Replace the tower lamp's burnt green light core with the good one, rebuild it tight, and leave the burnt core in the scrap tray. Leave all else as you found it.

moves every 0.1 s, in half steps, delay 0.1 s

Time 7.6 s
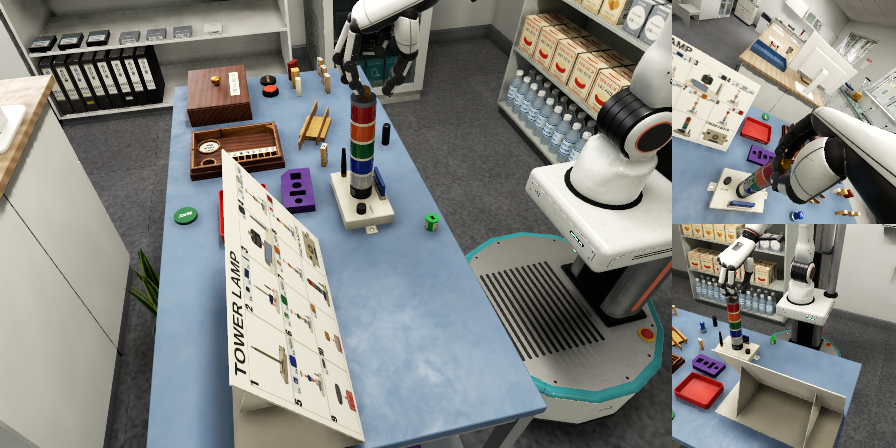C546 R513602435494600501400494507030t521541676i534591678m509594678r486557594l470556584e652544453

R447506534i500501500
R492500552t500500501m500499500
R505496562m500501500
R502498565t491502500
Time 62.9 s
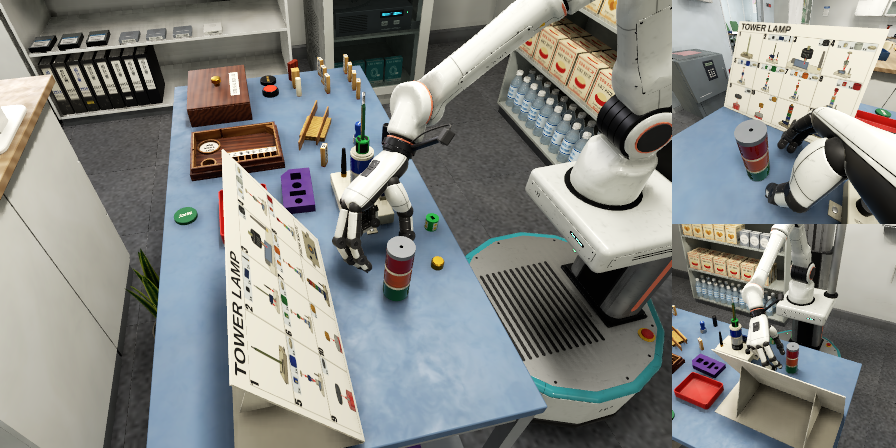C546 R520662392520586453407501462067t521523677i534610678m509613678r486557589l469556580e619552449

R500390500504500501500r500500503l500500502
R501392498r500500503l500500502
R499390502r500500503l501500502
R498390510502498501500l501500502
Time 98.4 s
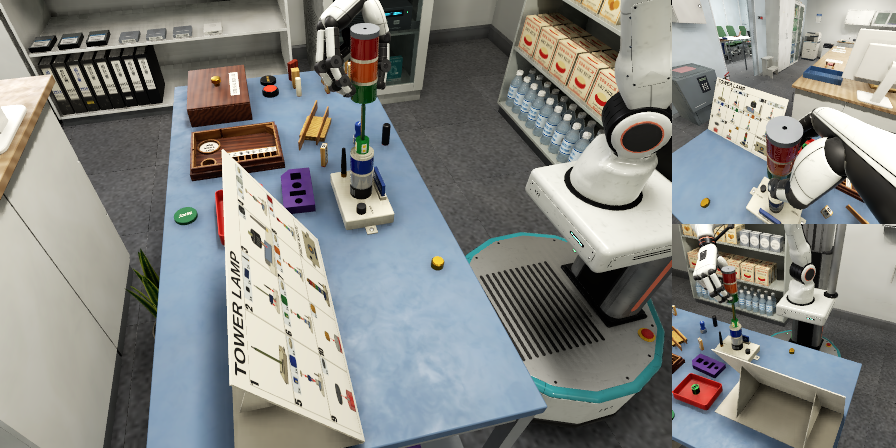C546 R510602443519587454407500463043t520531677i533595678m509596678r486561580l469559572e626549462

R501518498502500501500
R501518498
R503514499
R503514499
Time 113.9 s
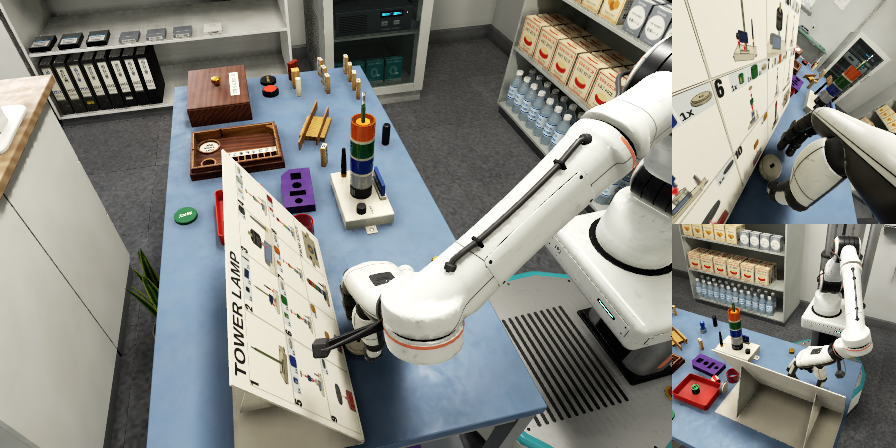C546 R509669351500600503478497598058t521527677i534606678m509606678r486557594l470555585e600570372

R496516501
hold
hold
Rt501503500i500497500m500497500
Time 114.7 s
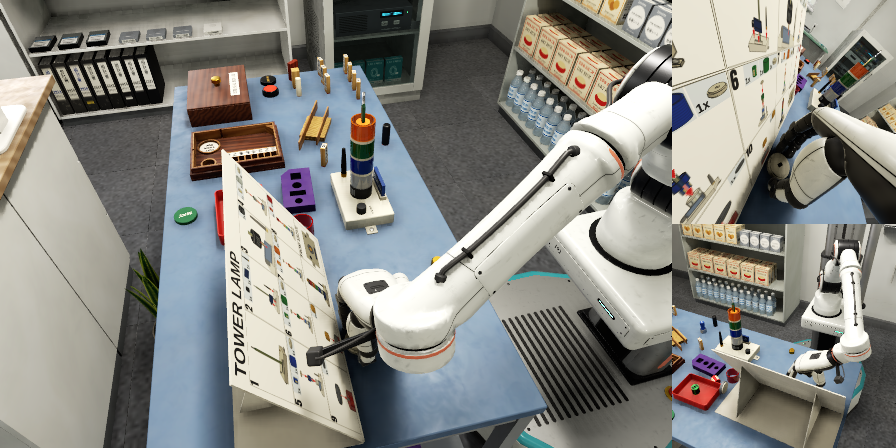C546 R508672350500600502478498598046t521532677i534599678m509600678r486557594l470555585e600571371

R501500503502500501500t500504500i500494500m500495500
Rt500500499i500499500m500495500
Rt500500499m500494500
Rt500506499i499496499m500498499r500500499l500500499
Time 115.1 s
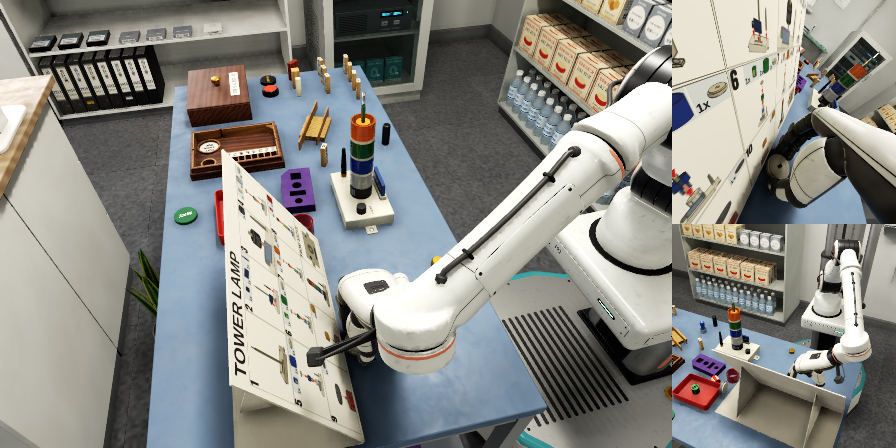C546 R507672350499600503478497598042t521532676i534596678m509596678r486557594l470555585e600571371

Rt501509499i499495499r500500496l500500497
Rl501500496
Rm500498499r500500496
Rt500507499r500501497l500501497
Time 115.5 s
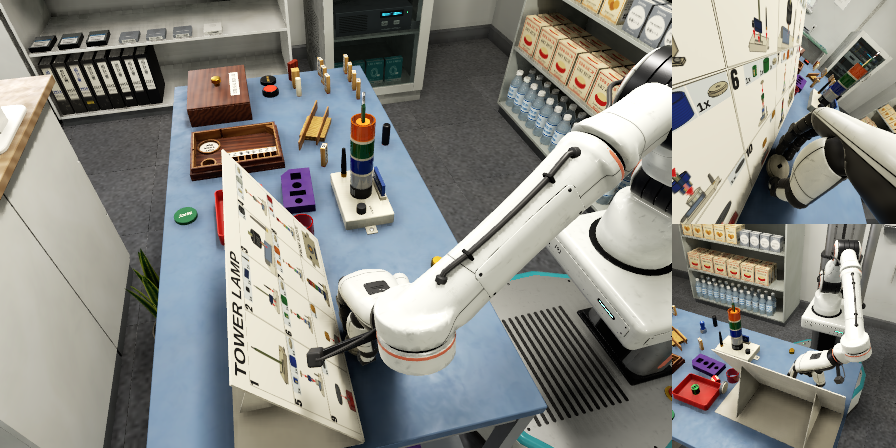C546 R507672350499600503478497598041t521533676i533595678m509596678r486557590l470556581e599571371

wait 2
R501504503
R501506503
R501508503
R501512503
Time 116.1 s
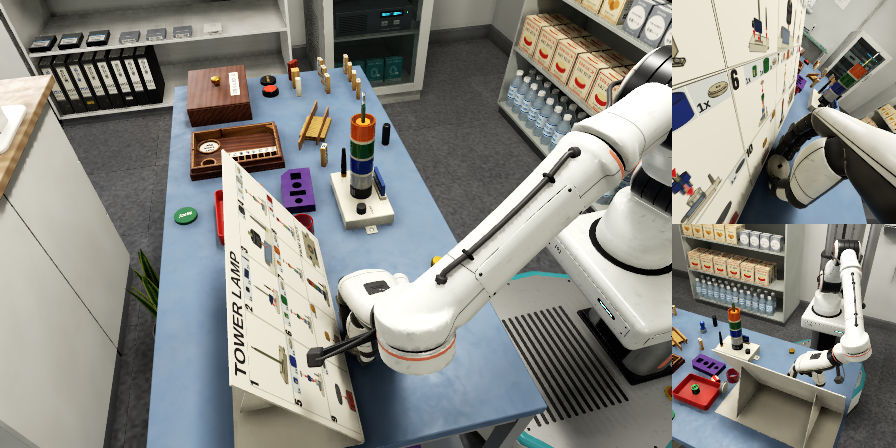C546 R507672350499600502478497598040t521533676i533595678m509596678r486558588l469557579e599571371

hold
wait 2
Rt502506499r500501498l501500499
R503508503
R504504501r500501497l501501498
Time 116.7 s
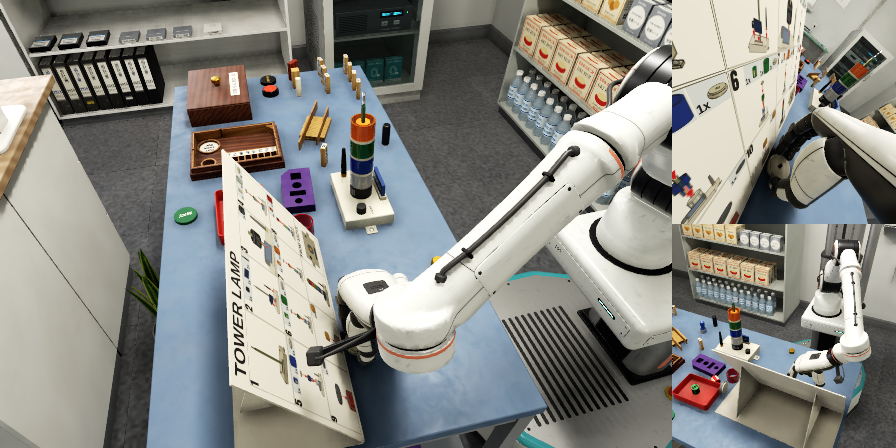C546 R507672350499600502478498598040t520534676i533595678m509596678r486559587l470557579e599571371

R504500501l500501498
R503498503r500501497l500501498
R501496503l500501498
R501494503r499501498
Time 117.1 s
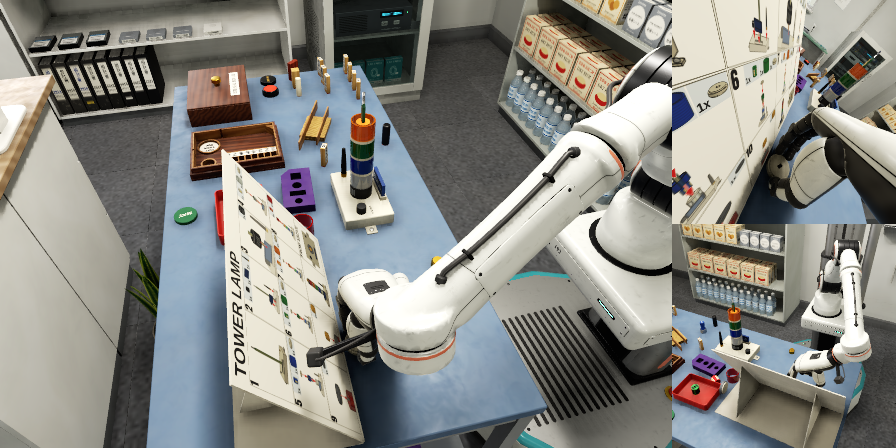C546 R507672350499600503478497598040t521534676i533595678m509595678r486560584l469558576e600571371

R502492501
R502492501
R502492501
R501490503m500498500
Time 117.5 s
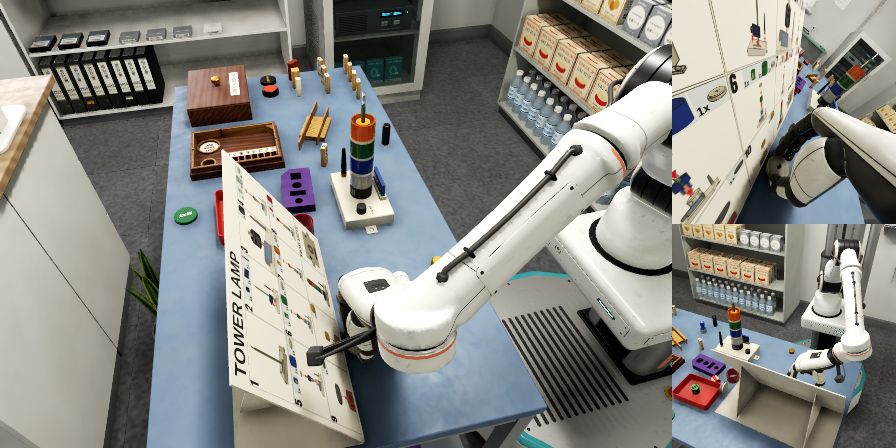C546 R508670350499600503478497598033t522538675i533592677m509595677r485560583l469558575e600571371

Rt500501500
Ri500499500
Rt500501500m500499500
Rt499501501i501497500m500496500r501497511l501497510
hold
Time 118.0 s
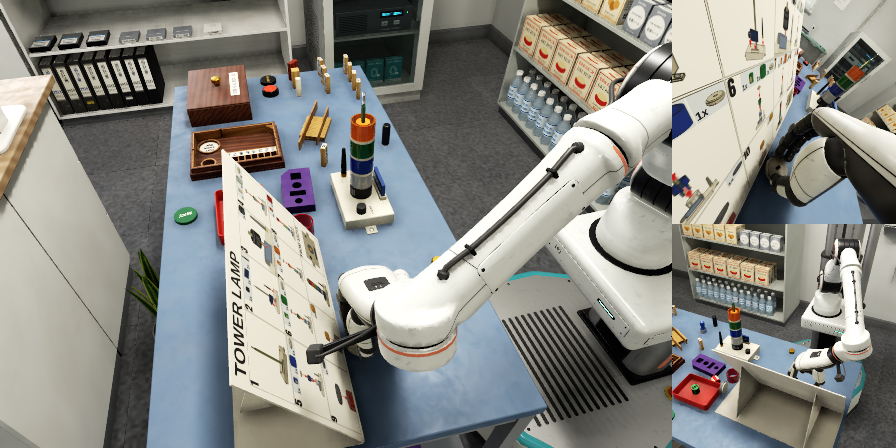C546 R508670350499600503478497598031t522539675i533591677m509593677r485560583l469558575e600570371

Rt499502501i500497501m500496501r500498509
Rt500504501i500497501m500496501
R501498503t500505500i500496500m500501500
Rt500506500i500494500
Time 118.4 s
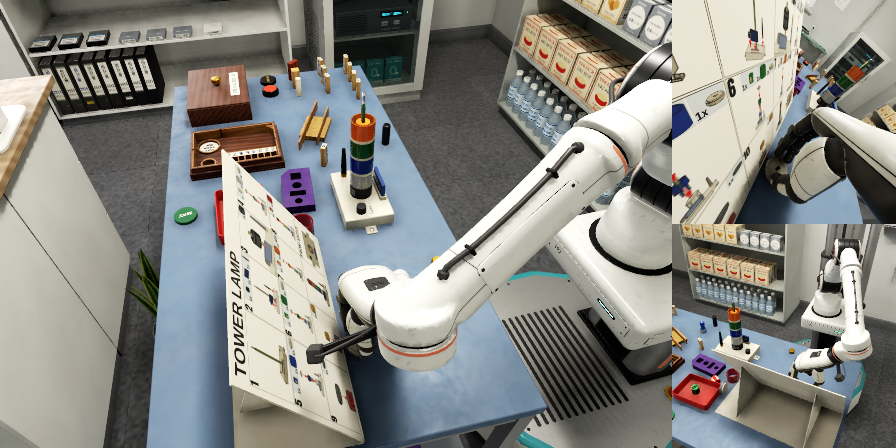C546 R507670350499600503478497598026t521541677i534588678m509589679r486557594l470555585e600570372

Rt500507500i500494500
Rt500505500i500495500
Rt500505500i500499500
R505490504t500494499i500510499m500501500
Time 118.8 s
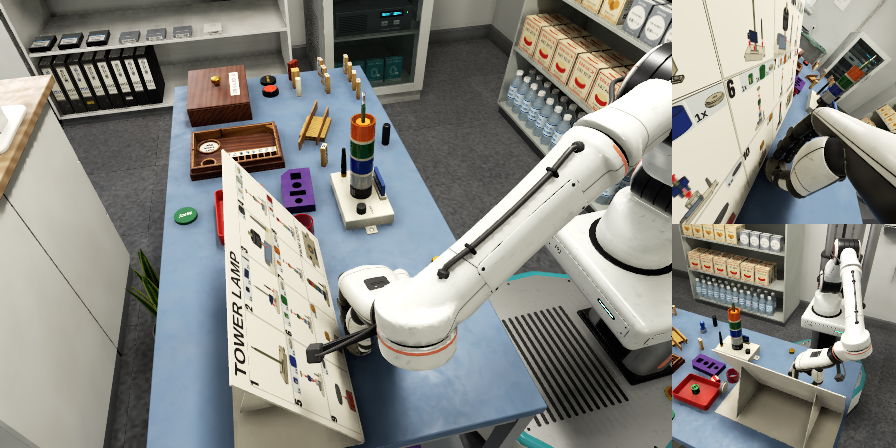C546 R507669350499600503478497598018t521547677i534582679m509590678r486557594l470555585e600570372

R513472505498500499500t500486499i499519499m500507500
R525460507t500480499i499522499m500512500
R537464509496500499500t500482500i500517500m500516500
R533478508496500499500t500486500i500513500m500515500
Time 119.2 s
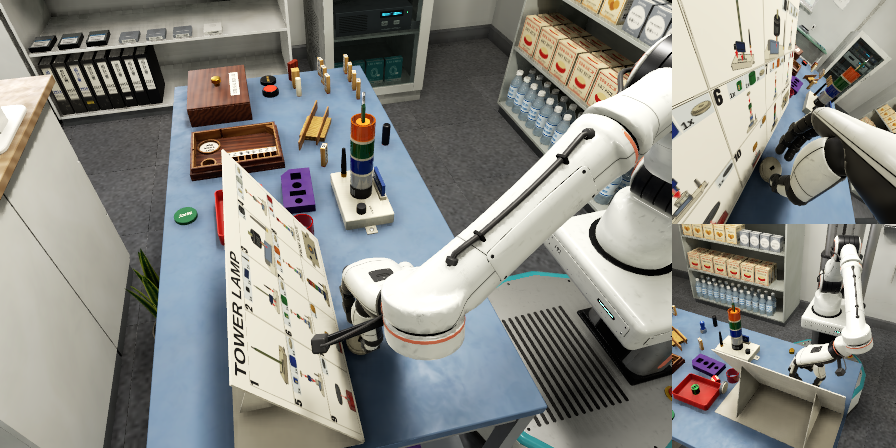C546 R511664351499600502478498598048t521532676i533603678m509600678r486557594l470555585e605565375

Ri500507500
R504498501
hold
hold
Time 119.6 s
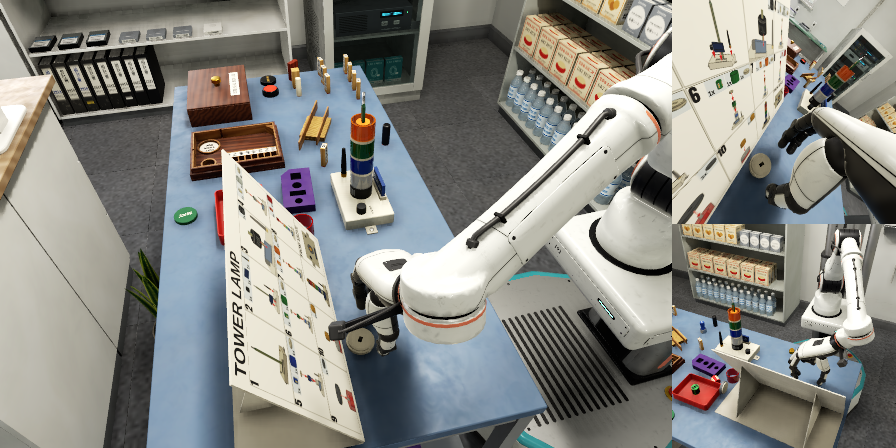C546 R514662352500600500478500598069t521521676i533612678m509612678r486557594l470555585e606564375

R501498503t500498501i500502501m500499500
Rt500491502i498511502m499487496
Rt500479502i493524502m498463472
Rt500470499i492528499m499454445
Rt500474497i491523496m501468438
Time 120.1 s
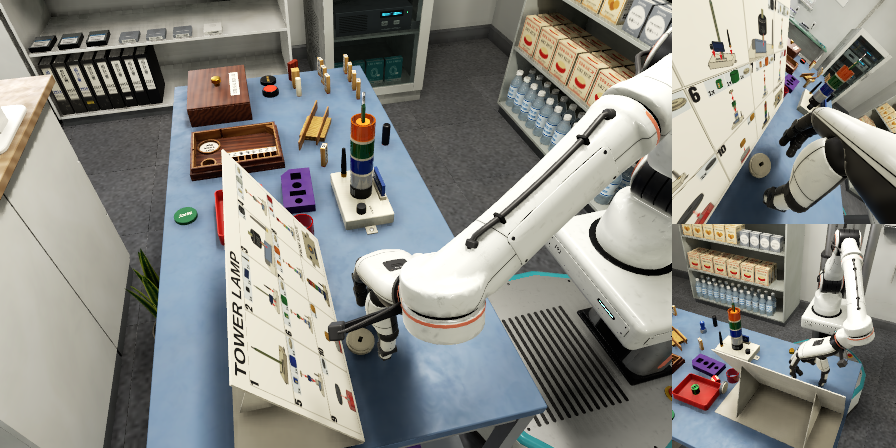C546 R514662352500600500478500598077t521511679i531625680m508594669r486557594l470555585e606564375

hold
Rm501497487
Rm500500495
hold
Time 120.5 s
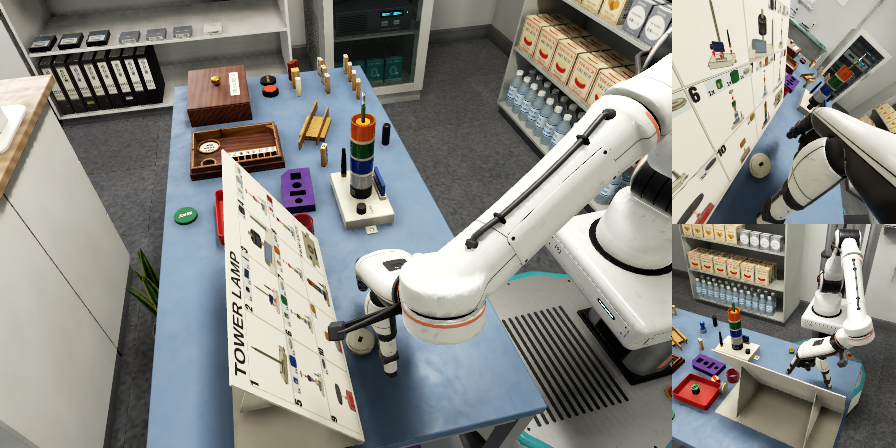C546 R514662352500600500478500598098t521485675i522648676m508561609r486557594l470555585e606564375

Rt500509501i499495501m500501497
Rt500515501i499489501
Rt500515501
Rt500512500i500489500
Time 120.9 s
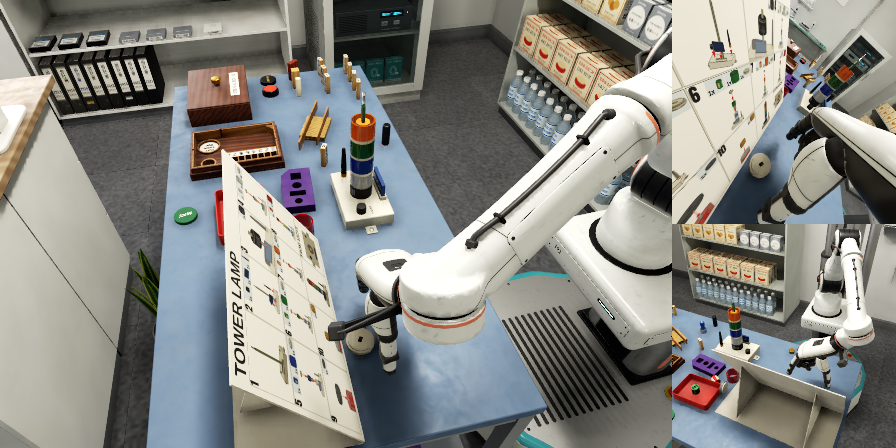C546 R514662352500600500478500598082t521497677i521639678m508562606r486557594l470555585e606564375

Rt500512500i500488500
Rt500513500i500486501
Rt500512500i500486500
Rt500510499i500487500
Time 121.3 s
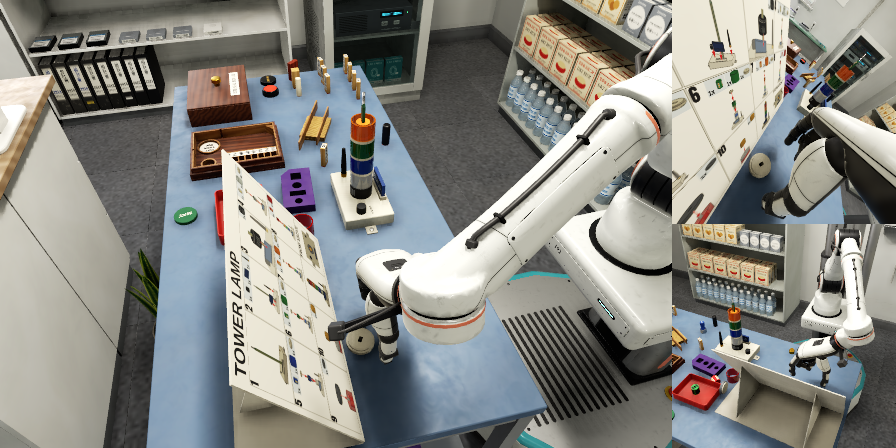C546 R514662352500600500478500598059t521512677i521624678m508562606r486557594l470555585e606564375

Rt500509495i500489495
Rt500509490i500489488
Ri500495491
Rt500499500i500498493
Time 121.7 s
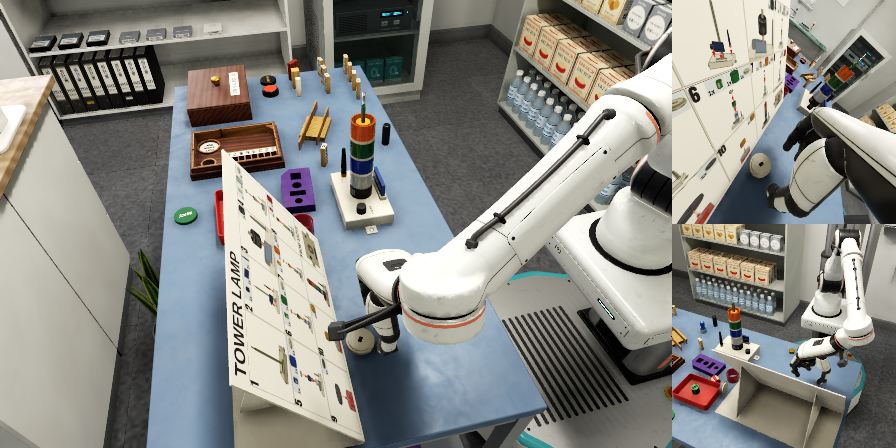C546 R514662352500600500478500598038t521525669i521607669m508562606r486557594l470555585e606564375

Rt500500498
Rt502510491i503487492
Rt502512486i501494494
Rt501502495i500500496
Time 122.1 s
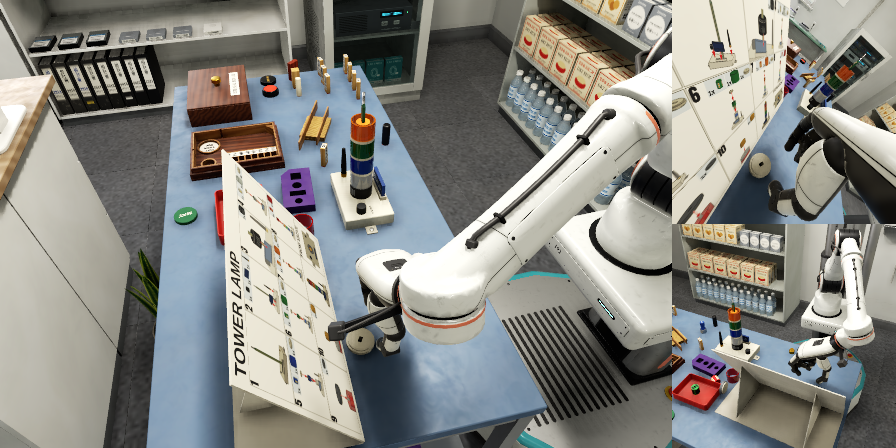C546 R514662352500600500478500598028t523531663i523599662m509562606r486557594l470555585e606564375

Rt499493504i499506503
Rt498492506
Ri499503504
hold
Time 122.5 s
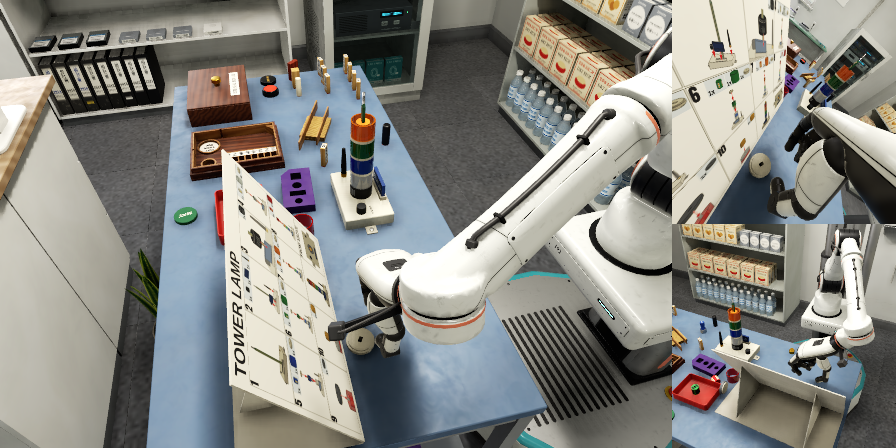C546 R514662352500600500478500598035t522527664i522604663m509562606r486557594l470555585e606564375

Rt500501499
R497506501t499501500
R487522500t500500501
R481532499t500499501
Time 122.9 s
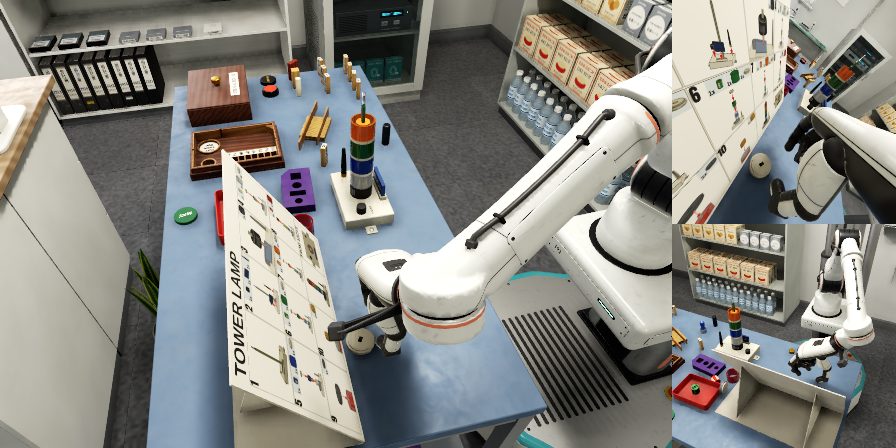C546 R514663352500600500478500598035t521527663i521606665m509562606r486557594l470555585e606564375

R481532499
R484528498501500503500
R486522497
R492516499
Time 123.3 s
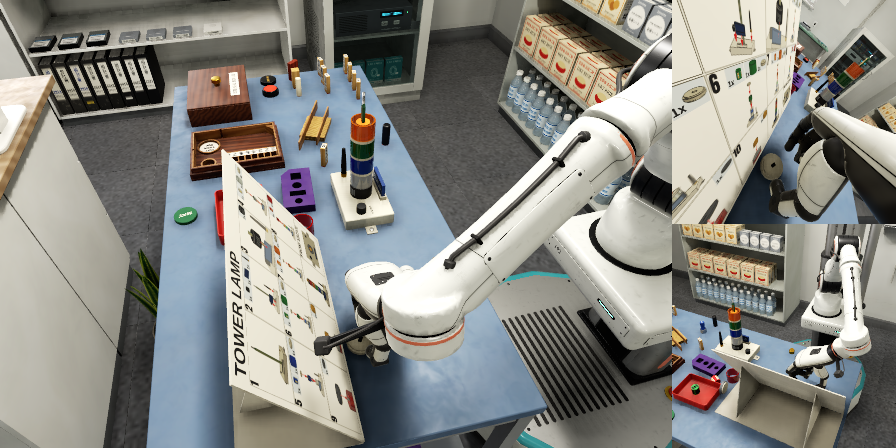C546 R509671351500600501478499598036t521527664i521606665m509562606r486557594l470555585e601569372

R496506501
R499500502
hold
hold
R501504503
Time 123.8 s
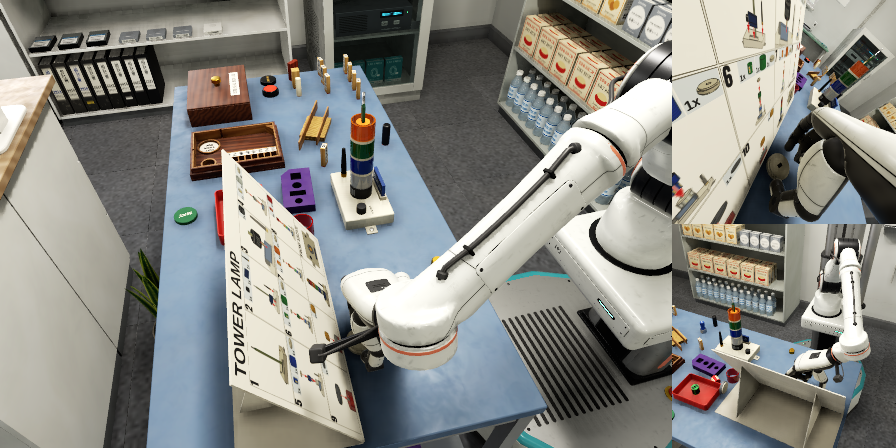C546 R508672351499600501478499598036t521527664i521606665m509562606r486557594l470555585e600570372

R499510502
R499512502498500499500
R501510503
R501508503
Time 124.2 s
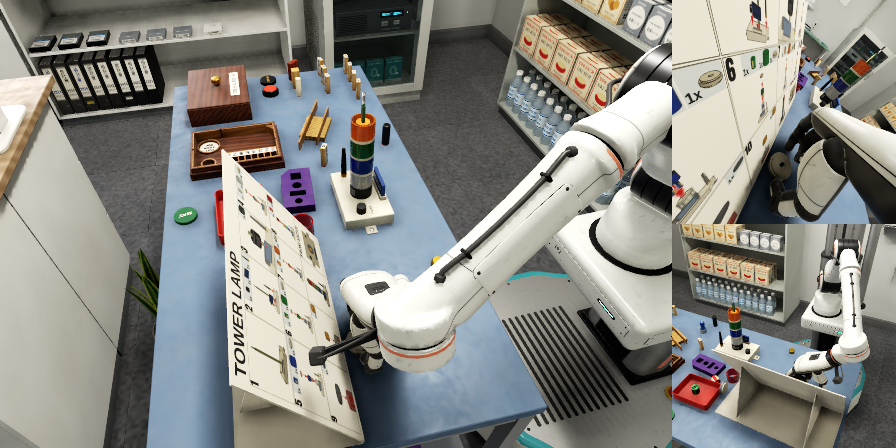C546 R508674351500600501478499598036t521527664i521606665m509562606r486557594l470555585e600571372

R502506501
R501506503
hold
Rt501499500
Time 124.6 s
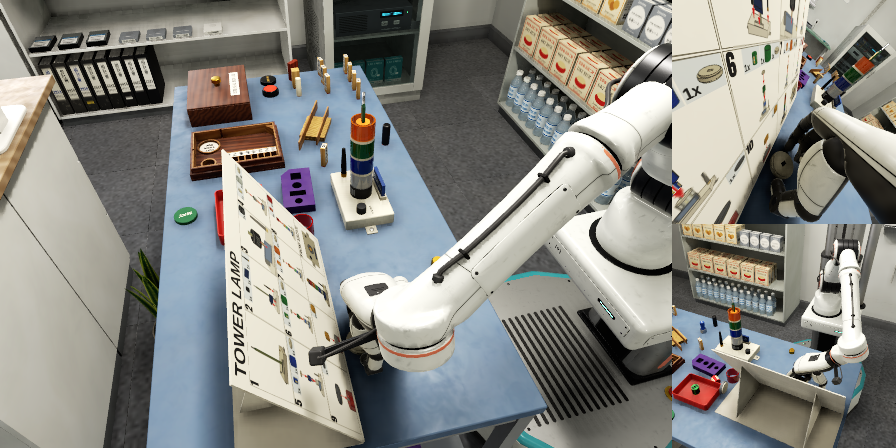C546 R508675351500600500478500598035t521527664i521606665m509562606r486557594l470555585e599571372

hold
Rt502502496i501498496
Rt501504499i500497499m500500499r500500499l500500499
Rt501508498i501492498m500500496r500501496l501500496
Rt501512497i502489497m500499495r500500496
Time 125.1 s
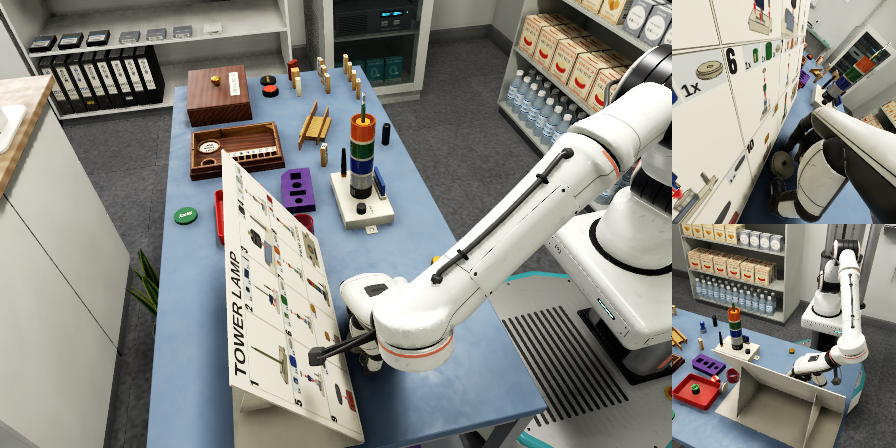C546 R508676351500600500478500598033t522529661i522604662m509562606r486557594l470555585e599571372

Rt501512496i502489496m500500495r500500496l501501496
R502502501t501507498i501494498m500500495r500500496l501501496
R502504501t500502499i500499499m501500496r500500496
Rt500497501i499502501m501500496r500501496l500501497
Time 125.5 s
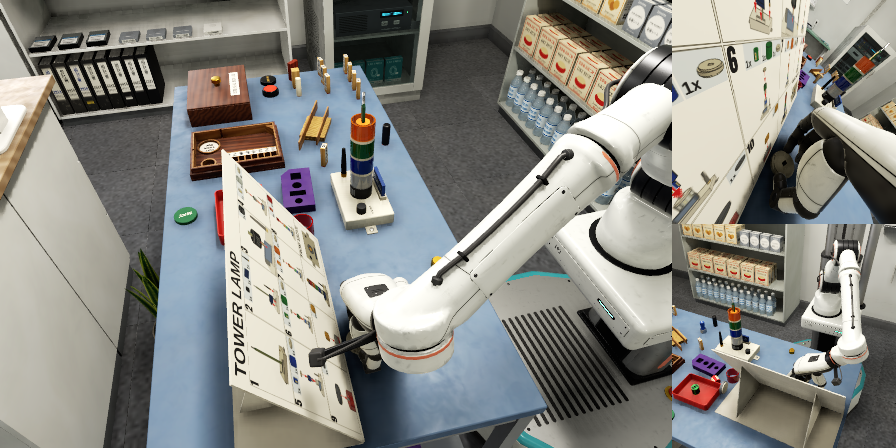C546 R508676351500600500478500598023t522536659i523598661m509562599r486557588l470556580e599571372

Rt500498501
Rt500499500i500500499r500502498
Rt501501498m500501499l500500499
Rt500500498i500500498m500501499
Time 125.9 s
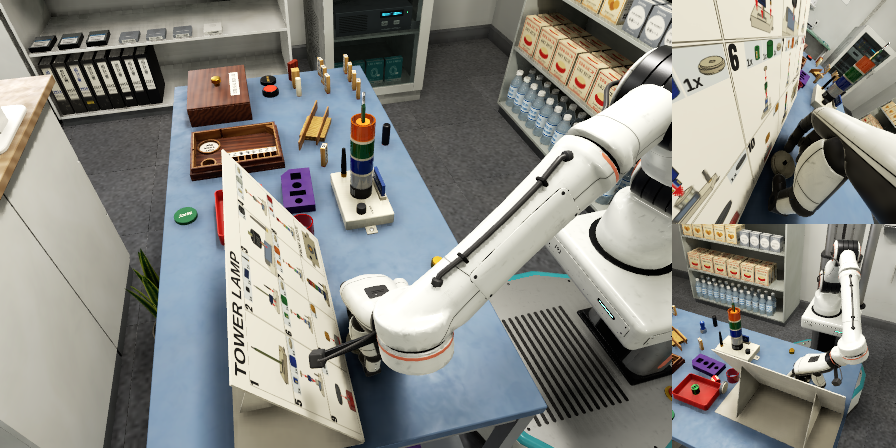C546 R508676351500600501478499598027t522533659i523600661m510562595r486558584l469557577e599571371

R501504503i500501499
R501506503t500499499m500500502r499500501l501500501
Rm500499503r500499503l501500502
Ri500501500m499499504r500499504l501499503
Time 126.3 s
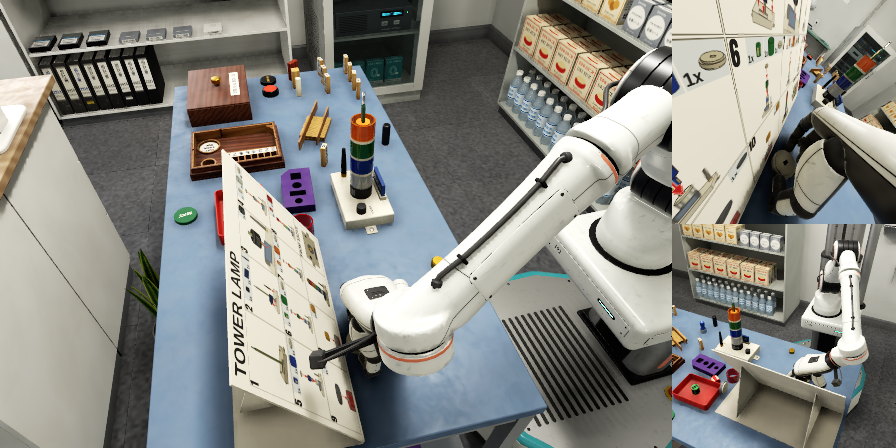C546 R508677351500600500478499598028t522532657i523601659m509563596r486559585l469557577e599571371

Rm499499503l501499503
Ri500501500m500500503r500500503
Rt500501500m500500503l500500502
Rt500503499i500498499m500500501r500500501l500500501
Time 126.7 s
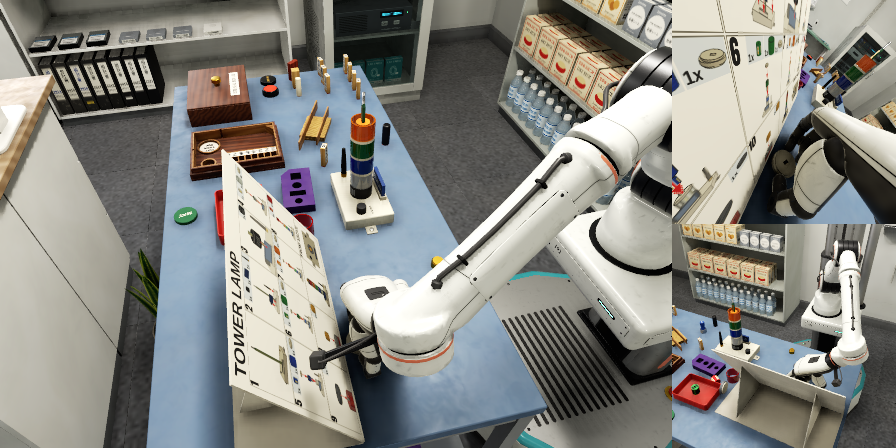C546 R508677351500600501478499598028t523532657i523601658m509562599r486558588l470556580e599572371

Rt501505499i501495499m500500496r500501496l500501497
R501502503
Rt501504499m500500496r500501496l501501497
Ri500497499m500500496r499501496l501501497
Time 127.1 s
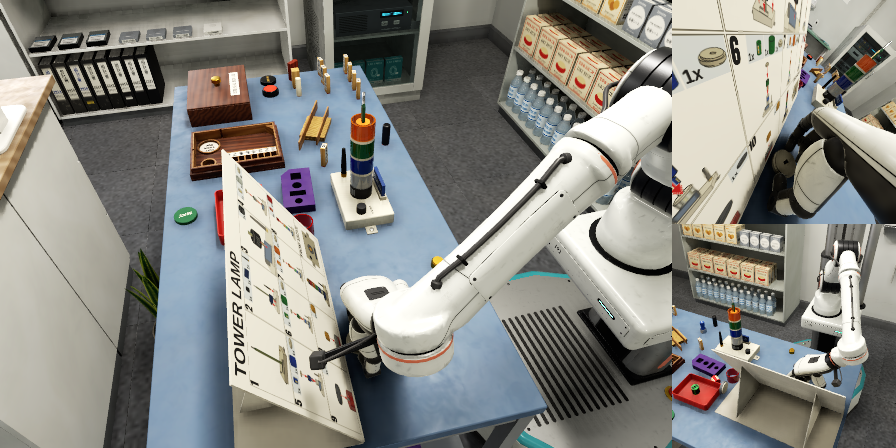C546 R508677351500600501478499598026t523533656i523600658m509562597r486559586l470557578e599572371

Rt500503499m500500496r499501496l500501497
Rm500500496r499501496l500501497
Ri500498499m500501496r500501497l500501497
Rt500502499r500501498
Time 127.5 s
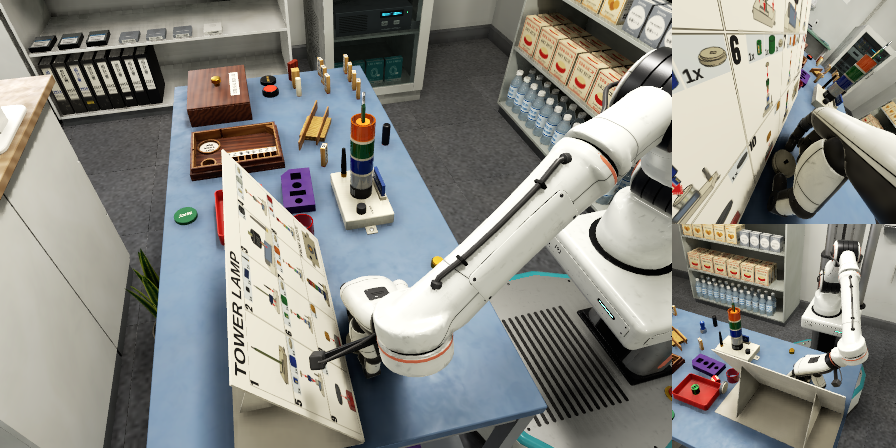C546 R508677351500600501478499598026t523533656i523600657m509562592r485560581l469558574e599572371

R502502501502500501500i500499500m500502499l500500499
R502504501504500501500m500501501l501500501
Rt500501500m500500502r500500502
Ri500499500m500499503r500499503l501499502
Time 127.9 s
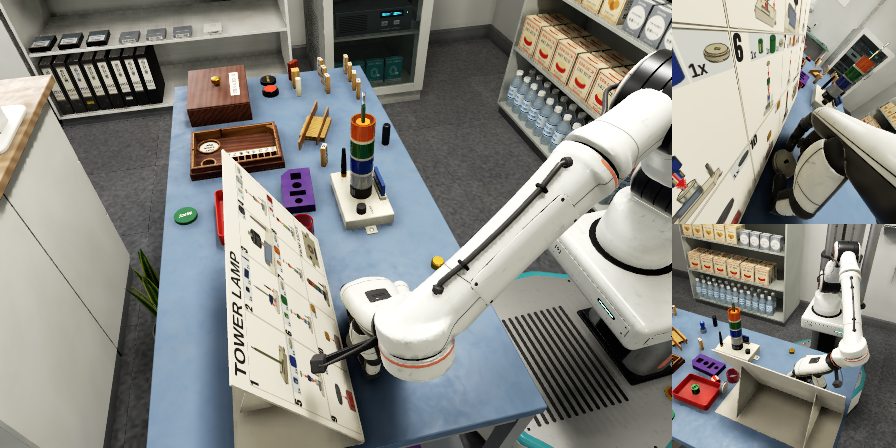C546 R508678351499600502478497598027t523533655i523600657m509564591r486560581l469559573e599572371

Rt501500500i500500501m500499504r500499503l501499503
Rt501499501m500499504r500499504l501498504
Rt501500501m500499504r500499504
Rt500502501i500498500m500500501r500500501l500500501
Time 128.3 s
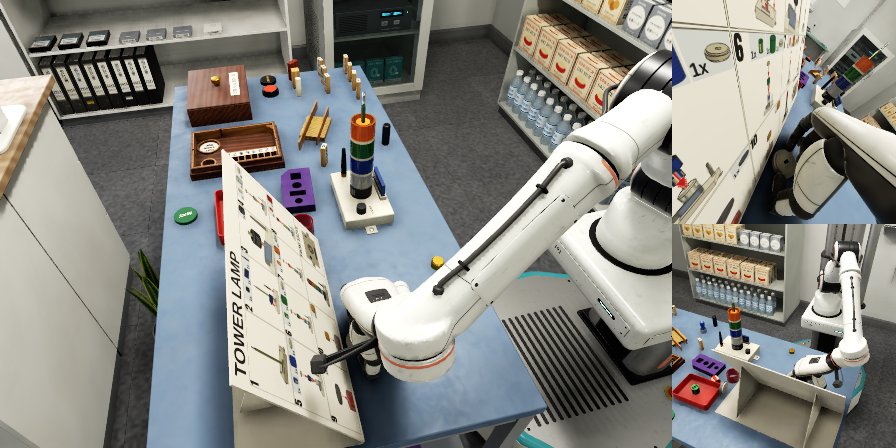C546 R508678351499600502478497598027t523533655i523600658m509562596r486559586l470557578e599572371

Rt500502500m500501498r500501498l500501498
Rt501504499i501496498m500501497r500501497
Rm500501497r500501497l501501498
Rm500500498l501501498
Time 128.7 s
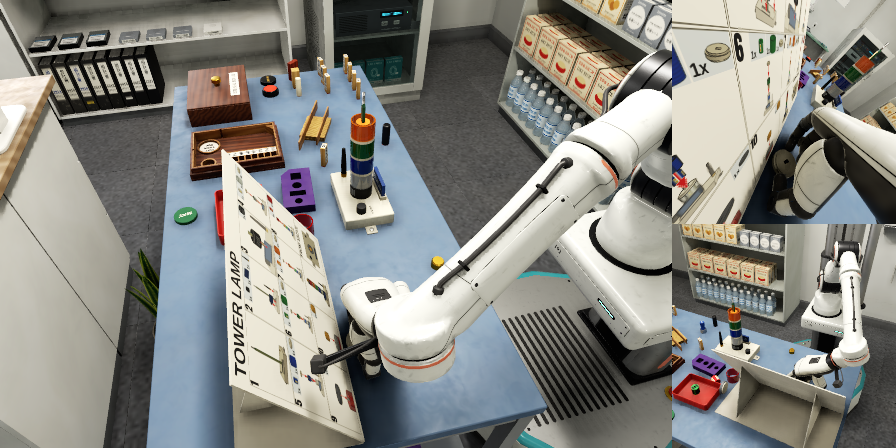C546 R508678351499600502478498598026t523534655i524600657m509563593r486560583l470558575e599572371

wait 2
R501498503
R501496503
R501490503
R501484503
hold
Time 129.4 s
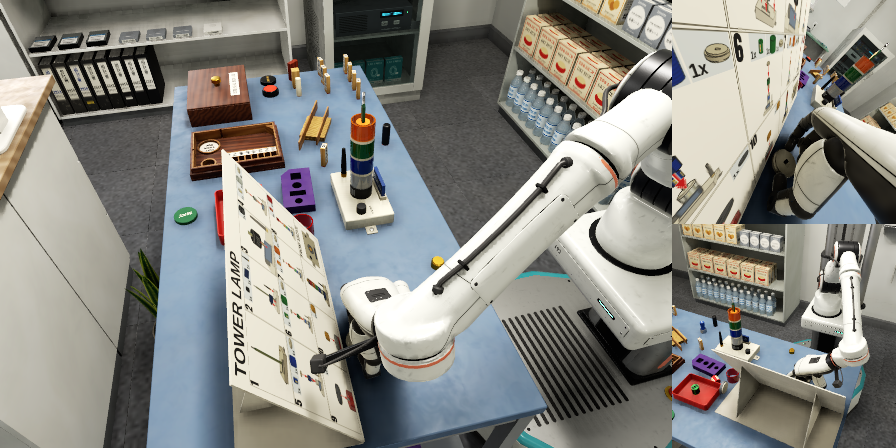C546 R508677351499600502478498598026t523533655i524600657m509563592r486560582l470559574e599572371

hold
R502498501
hold
R501496503
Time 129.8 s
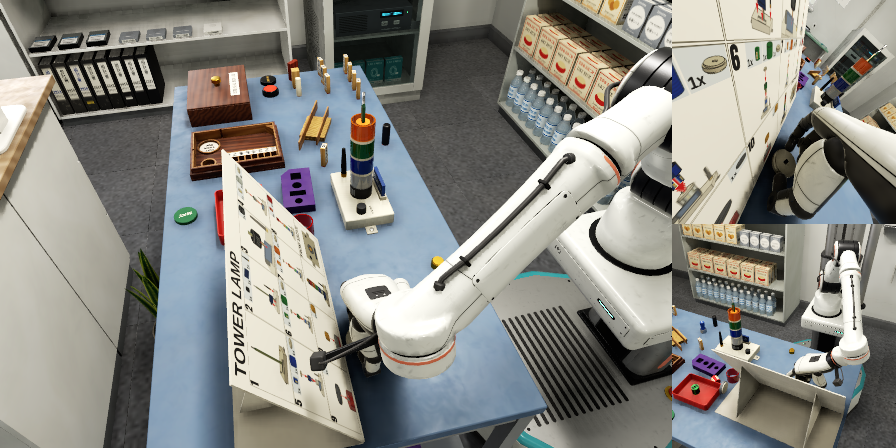C546 R508676351499600502478498598026t523533655i524600657m509563592r486560582l470559574e599571371

R506490506500498500500
R515484512
R520484522500492500500
R522488533500488500500
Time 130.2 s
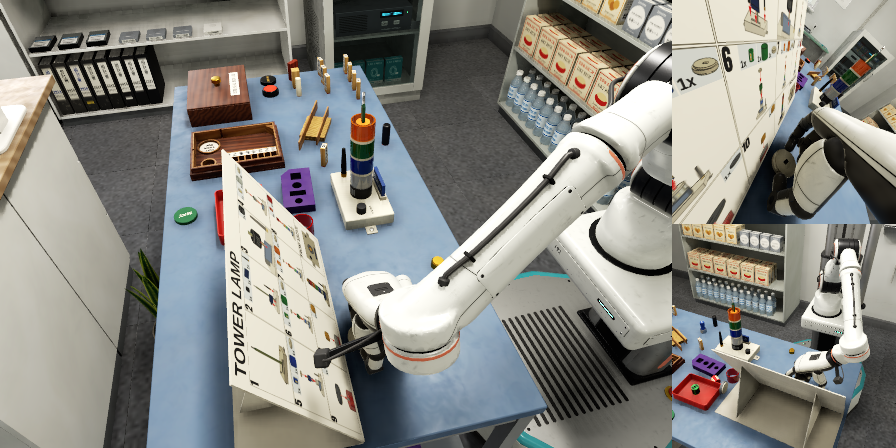C546 R510674352499600502477498597026t523533655i524600657m509563592r486560582l470559574e601569372

R523488542500486500500
R523488542500486500500
R521490542500486500500
R520492539502486501500
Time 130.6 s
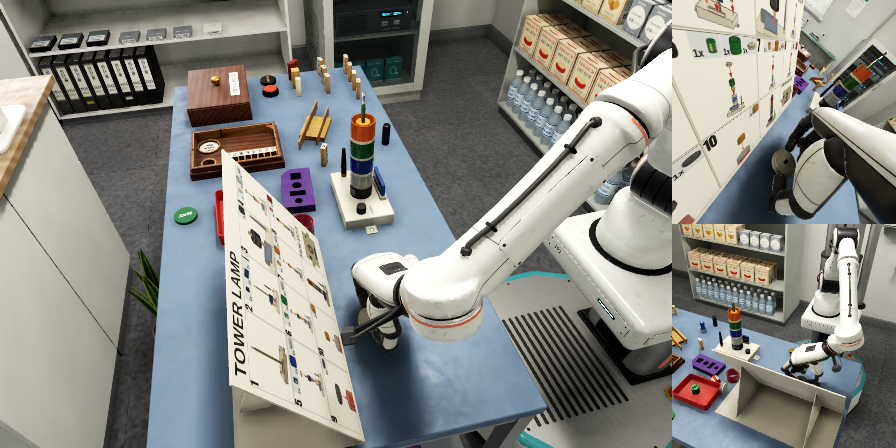C546 R515672361499600502466498594026t524533655i524600657m509563592r486560582l470559574e609560380

R518492532503488499500
R515494524501492498500
R508496514500496500500
hold
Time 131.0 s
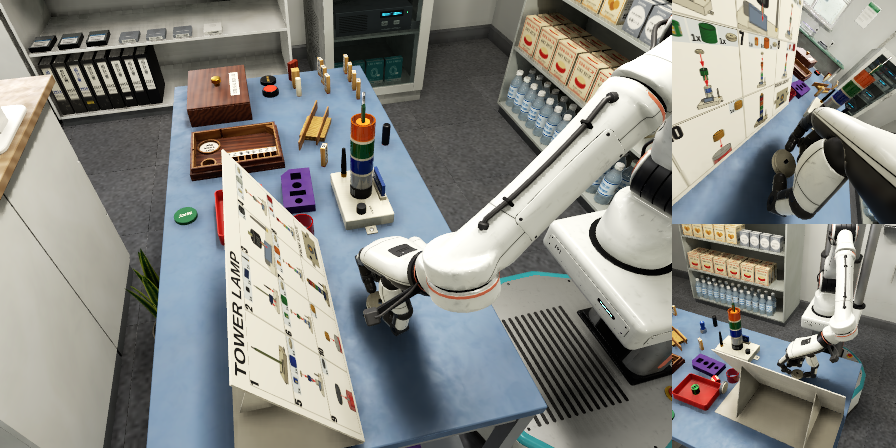C546 R518671367499600502458498591026t524533655i524600657m509563592r486560582l470559574e614556384

hold
hold
R501480503
R501460503
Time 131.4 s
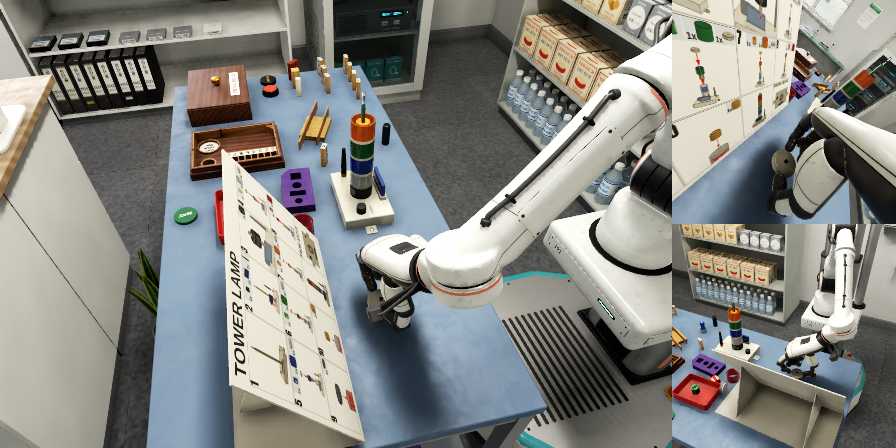C546 R518671367499600503458497591026t524533655i524600657m509563592r486560582l470559574e614556384

R501436503500498500500
R499422502
R499410502500498500500
R500404506
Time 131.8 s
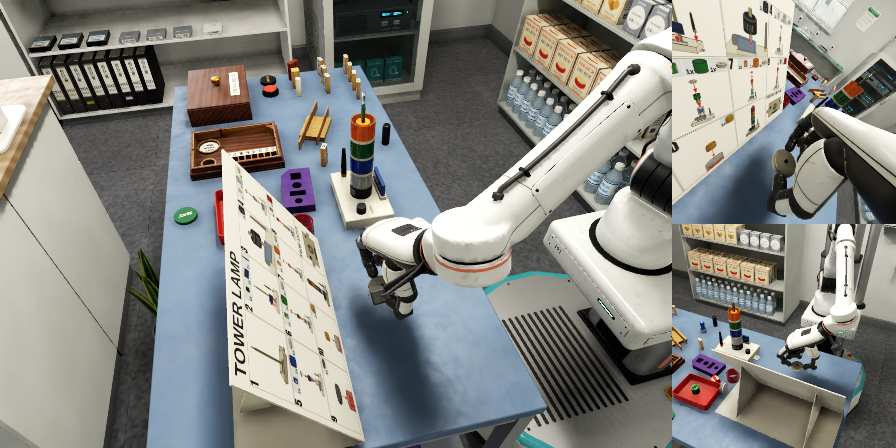C546 R518656367498600502457497590026t524533655i524600657m509563592r486560582l470559574e620552387

R501400515500496500500
R502404529
R501410545501496498500
R500420558501494498500
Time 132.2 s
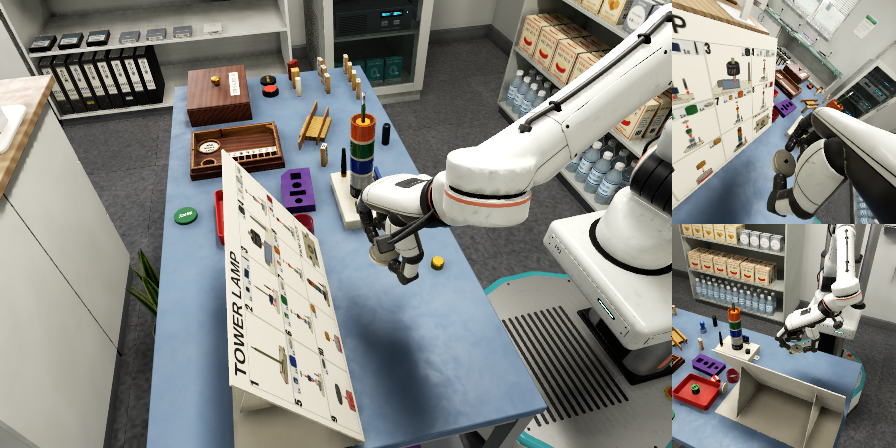C546 R518638370498600502455497589026t524533655i524600657m509563592r486560582l470559574e625549392

R499428572500494500500
R502436582500494500500
R502444584502494501500
R502444584502494501500
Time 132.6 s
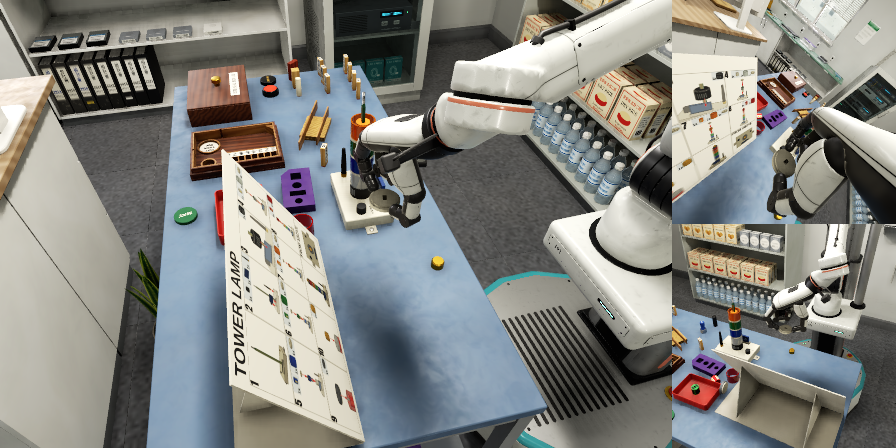C546 R518620387499600502450498587026t524533655i524600657m509563592r486560582l470559574e635546401

R502446584500494500500
R503446586502494501500
R503444586502494501500
R501444585502494501500
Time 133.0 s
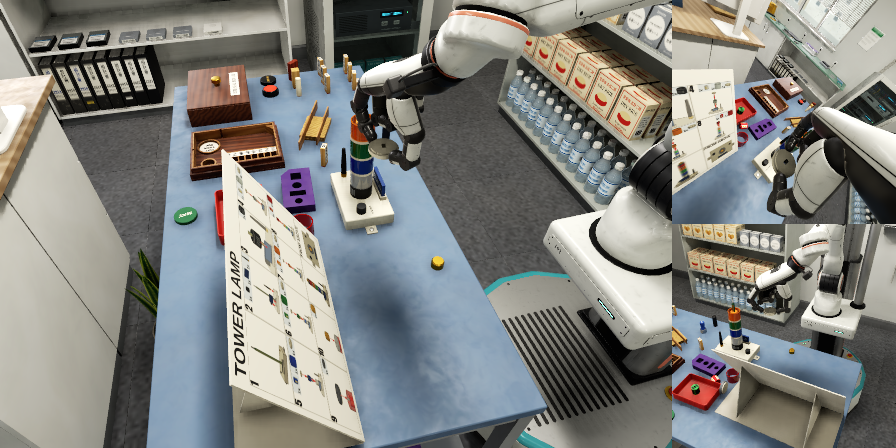C546 R518610403499600501446498584026t524533655i524600657m509563592r486560582l470559574e641545404

R499444585502494501500
R502446584502494501500
R502446584502494501500
R501446585502494501500
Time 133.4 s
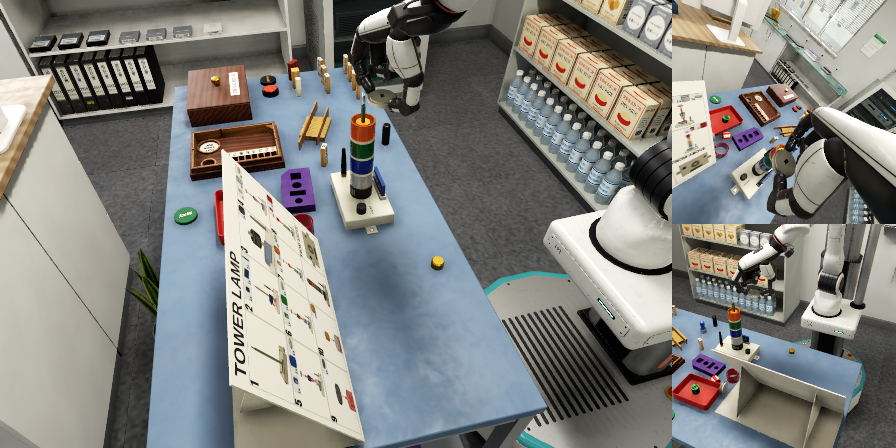C546 R518598422499600501442498581026t524533655i524600657m509563592r486560582l470559574e645544407

R502450588502494501500
R502462588500492500500
R502502577500492500500
R501544562502494501500
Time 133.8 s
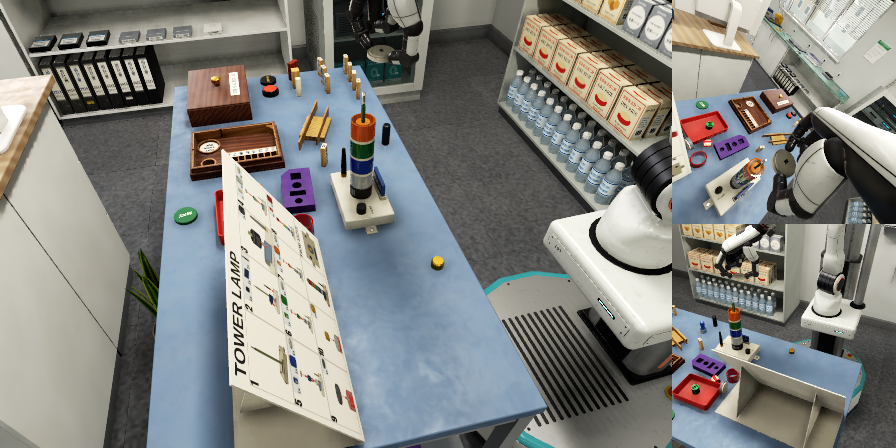C546 R518588443499600501436499577026t524533655i524600657m509563592r486560582l470559574e644544409

R502568535
R502572511501498503500
R503556499
R503538497
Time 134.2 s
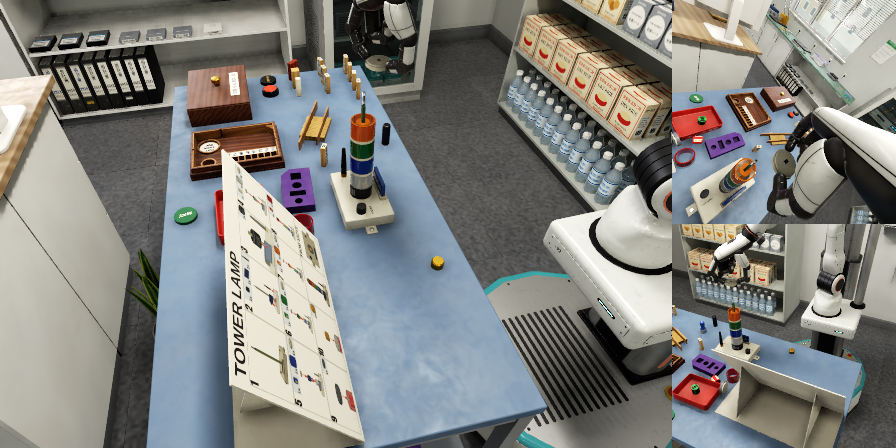C546 R518600450499600501434499575026t524533655i524600657m509563592r486560582l470559574e646544409

R501518496
R501506498502500501500
hold
R502498501
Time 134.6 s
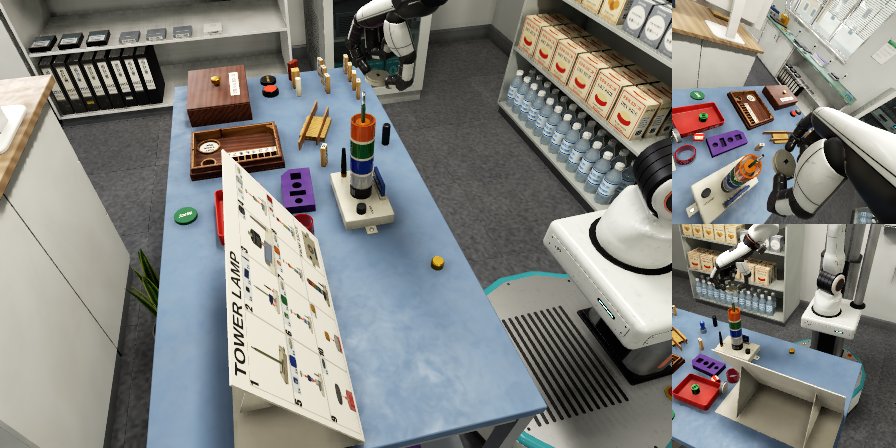C546 R518605449498600501434498575026t524533655i524600657m509563592r486560582l470559574e646544409

R500498500
R493500491
R485502482
R478504477t499503499m500500499r499500499
